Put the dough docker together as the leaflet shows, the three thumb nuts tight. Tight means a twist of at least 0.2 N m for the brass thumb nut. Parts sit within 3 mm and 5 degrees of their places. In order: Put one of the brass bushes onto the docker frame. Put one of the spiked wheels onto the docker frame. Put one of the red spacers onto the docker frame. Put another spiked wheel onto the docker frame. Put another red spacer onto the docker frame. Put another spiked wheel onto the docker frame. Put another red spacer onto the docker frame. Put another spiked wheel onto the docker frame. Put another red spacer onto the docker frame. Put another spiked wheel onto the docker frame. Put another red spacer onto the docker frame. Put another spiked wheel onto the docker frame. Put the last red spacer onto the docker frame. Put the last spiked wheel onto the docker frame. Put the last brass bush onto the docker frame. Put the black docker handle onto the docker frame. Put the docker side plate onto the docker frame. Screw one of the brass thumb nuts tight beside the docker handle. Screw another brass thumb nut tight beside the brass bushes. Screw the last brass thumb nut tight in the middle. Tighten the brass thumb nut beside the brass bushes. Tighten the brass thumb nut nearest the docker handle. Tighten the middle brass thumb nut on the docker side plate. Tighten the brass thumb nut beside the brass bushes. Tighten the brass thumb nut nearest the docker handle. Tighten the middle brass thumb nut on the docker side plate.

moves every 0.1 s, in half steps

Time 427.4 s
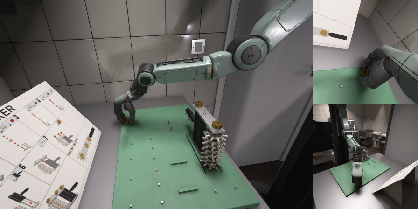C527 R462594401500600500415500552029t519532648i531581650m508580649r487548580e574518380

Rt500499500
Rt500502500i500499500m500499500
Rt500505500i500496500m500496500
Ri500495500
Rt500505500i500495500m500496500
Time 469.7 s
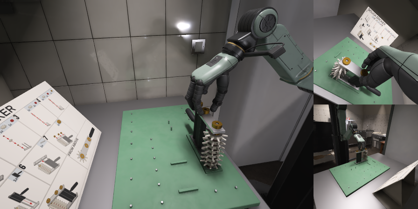C527 R539555355501600501402501479028t520533649i531579650m508580650r487549579e640542372

R500500500498430500500
R498500502498430500500
R498500502500428500500
R500500500500428500500
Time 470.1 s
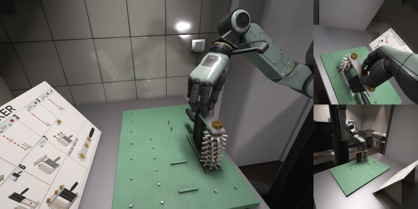C527 R539555355500600500427500432028t520533649i531579650m508580650r487549579e631542373

R500500500500438498500
R500500500500452498500
R500500500500470498500
R500500500500488498500
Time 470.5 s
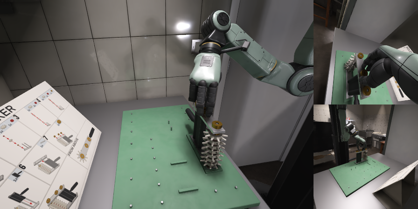C527 R539555355500600500457500410028t520533649i531579650m508580650r487549579e621541374

hold
hold
Rt500505500i500496500m500495500
Rt500506500i500495500m500494500
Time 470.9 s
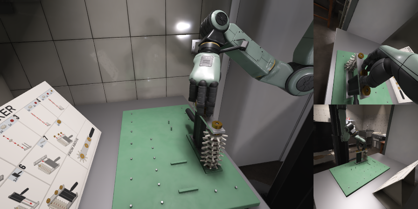C527 R539555355500600500458500409026t520534649i531578650m508579650r487549579e620541374

Rt500506500i500494500m500494500
R498500502500502500500t500500499i499494500m500494499
R498500500500504500500t500503499i499499500m500498499
R498502500500508500500t500508498i499497499m500497498
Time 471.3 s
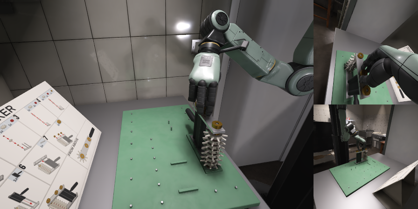C527 R538555355500600500456500410020t519535649i531574651m508574650r487549579e620541374

R500500502500518500500t501514497i499496498m500496498r500500497
R500500502500532500500t502517496i499494498m500494498
R500500500500550500500t502515496i499493498r500500496
R502500498500564500500m500493497r500500497
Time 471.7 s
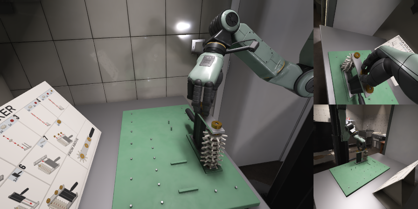C527 R538555355501600500436500423018t519537649i531574650m508574650r487549576e627542373

R502500498500570502500r500500497
R500500500502572502500r500500497
R500500500502572502500r500501497
R500500500500570502500
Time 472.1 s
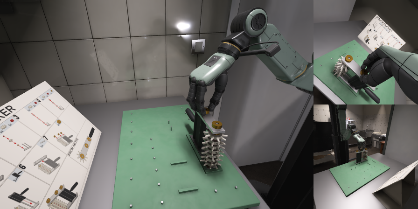C527 R539555355500600500404500474018t519537649i531574650m509574650r487549572e639542372

R498500500500568500500r500501497
R498500500500568500500
R498500500502570500500r500501497
R500500500502570500500
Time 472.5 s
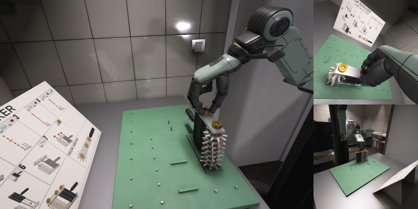C527 R539555355500600500402500519018t520537649i531574650m509574650r487550569e640542372

R500500500500572500500
R498500500500570500500
R498500500500558500500
R500500500502542500500
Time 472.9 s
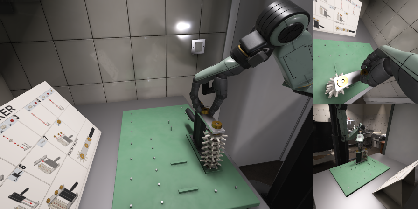C527 R538555355499600500426500567018t520537649i531574650m509574650r487551568e632542369

R500500502502522498500
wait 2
Rt501511497i499494498m499495498r500501500
Rt500504499i500498499m500498499
Rt500499500i500501500m500501500r500499500
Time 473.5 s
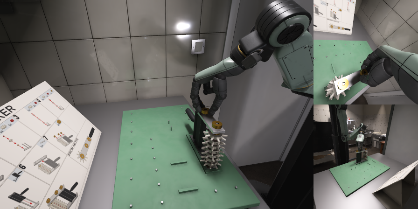C527 R538555355500600500430500571018t519537649i531574650m508574650r487551568e630542367

R500498502500498500500r500499500
R500498500500496500500i500501500m500501500
R500500500500492500500t500500499i500501500m500501500
R500500500500482500500t500498500i500503500m500503500
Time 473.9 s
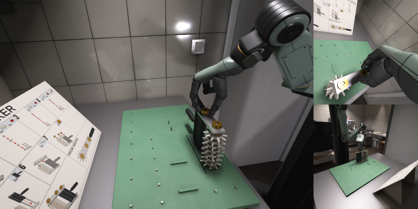C527 R538555355500600500428500570021t520535649i531576650m508575650r487550568e630542368

R500500500498468500500t500496500i500505500m500504500r500499503
R502500500498450500500t500497500i500504500r500499506
R502500502500436500500t500499500i499502500r500499506
R500500502500430502500i499500500r500499507
